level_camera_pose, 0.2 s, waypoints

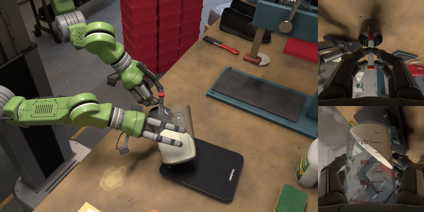R 46 637 518, 94 34 -4, -21 68 71, 103, tips 18 -61 148, 18 58 147, -18 63 147, -18 -62 147. L -4 629 653, 60 80 -10, 16 0 99, 0, tips 18 8 146, 18 -5 146, -18 -15 147, -18 14 146. Camera 752, 1 71 70, 100 -1 0
R512659380594534496479568571103t500500500i500500500m500500500r500500500 L499657413560580490516500599000t500500500i500500500m500500500r500500500

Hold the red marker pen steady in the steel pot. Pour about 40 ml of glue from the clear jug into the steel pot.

R511660381595531494480572566089t500534499i500446493m500446496r500556494 Lt500497499i500504498m500506498r500494498
